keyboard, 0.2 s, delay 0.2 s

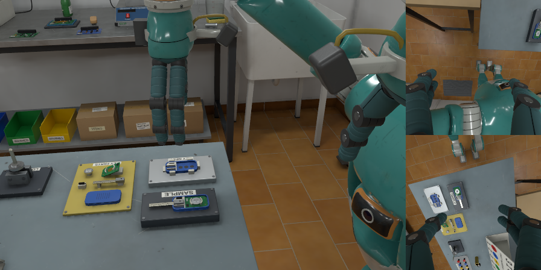R -42 241 450, 0 100 0, -8 0 -100, 94, tips 0 -58 146, 12 53 147, -12 53 147. L 147 197 217, 0 100 0, -9 0 100, 126, tips 0 75 145, 12 -74 147, -12 -74 147. Base. Camera 507, -1 53 85, 100 2 0

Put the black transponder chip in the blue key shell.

R> a21 f21 w13 e7 x27 thumb 0 4 0 index 0 -8 -10 middle 0 -8 -10
